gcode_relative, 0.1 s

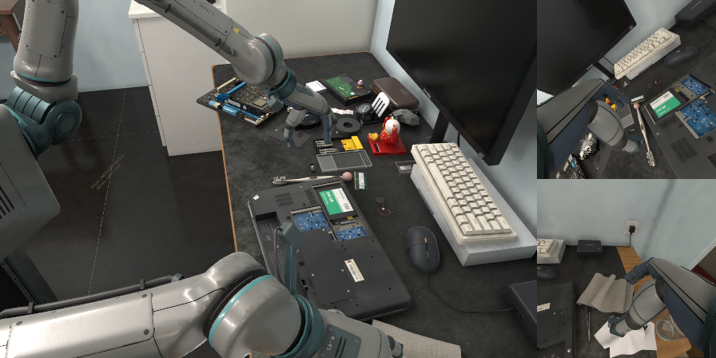R 724 87 196, -1 43 -90, 100 3 0, 76, tips 15 2 122, 24 93 122, 7 93 123, -9 31 78, -19 32 70. L 490 490 167, 0 1 -100, -75 -66 0, 64, tips 15 -8 122, 24 -87 123, 6 -87 123, -8 -32 78, -18 -32 70. Camera 736 -169 691, -34 65 -67, 89 46 -1

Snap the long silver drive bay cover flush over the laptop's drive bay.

T1 G91 G1 X0.0 Y0.0 Z0.0 A0.0 B0.0 C0.0 S76.9
T2 G91 G1 X4.5 Y-6.9 Z-2.3 A0.0 B0.0 C0.0 S76.7
T2 M100 (thumb) 0.0 2.0 0.0
T2 M100 (index) 0.0 -2.0 0.0
T2 M100 (middle) 0.0 -2.0 0.0
